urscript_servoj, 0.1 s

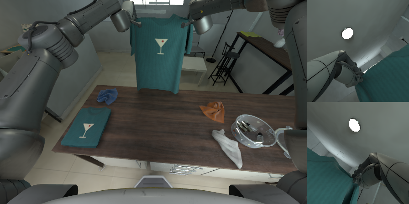R joints 117 39 -129 58 -164 33 -51, 975 -236 1495, 84 -6 -53, 53 -4 85, 0, tips 17 43 134, 26 54 136, 8 54 136, -11 51 132. L joints 93 36 -64 46 -164 26 -111, 1000 126 1491, 84 -7 -54, -54 4 -84, 0, tips 17 -40 135, 25 -53 135, 7 -52 136, -11 -51 132. Torso joints 937. Base. Head 0 49. Camera 138 0 1633, 66 0 -75, 0 -100 0
servoj([2.0378, 0.6724, -2.2499, 1.0140, -2.8616, 0.5798, -0.8959]) # right
rq_move(255) # right
set_thumb([0.017, 0.043, 0.134]) # right
set_index([0.026, 0.054, 0.136]) # right
set_middle([0.008, 0.054, 0.136]) # right
set_ring([-0.011, 0.051, 0.132]) # right
servoj([1.6190, 0.6227, -1.1223, 0.7959, -2.8694, 0.4473, -1.9335]) # left
rq_move(255) # left
set_thumb([0.017, -0.040, 0.135]) # left
set_index([0.025, -0.053, 0.135]) # left
set_middle([0.007, -0.052, 0.136]) # left
set_ring([-0.011, -0.051, 0.132]) # left
set_torso([0.937])
set_base([0.000, 0.000, 0.0000])
set_head([0.0008, 0.8493])

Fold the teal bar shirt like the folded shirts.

servoj([2.0382, 0.6729, -2.2498, 1.0154, -2.8623, 0.5814, -0.8955]) # right
set_thumb([0.023, 0.084, 0.111]) # right
set_index([0.018, 0.030, 0.123]) # right
set_middle([0.005, 0.040, 0.128]) # right
set_ring([-0.011, 0.052, 0.132]) # right
servoj([1.6185, 0.6240, -1.1216, 0.7986, -2.8711, 0.4481, -1.9324]) # left
set_thumb([0.023, -0.084, 0.111]) # left
set_index([0.018, -0.029, 0.123]) # left
set_middle([0.005, -0.038, 0.128]) # left
set_ring([-0.011, -0.052, 0.132]) # left
set_base([0.000, 0.000, 0.0001])
set_head([0.0018, 0.8486])
